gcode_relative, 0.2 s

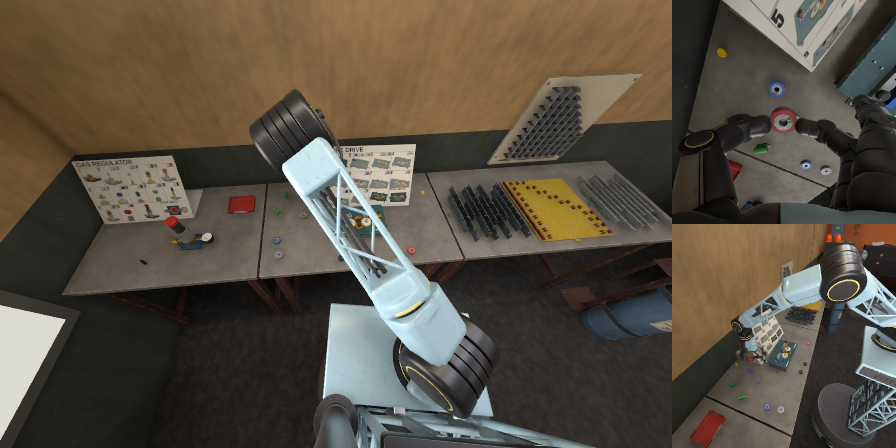R 746 375 991, 1 1 -100, -79 -62 -1, 28, tips 0 -28 158, 30 97 175, 0 24 160, -30 96 176. Base. Camera 11 209 1771, 56 4 -83, 7 -100 0

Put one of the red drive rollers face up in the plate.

G91 G1 X-25.4 Y-49.8 Z5.1 A-0.3 B-0.1 C8.0 S13.6
M100 (index) 0.0 -3.7 1.8
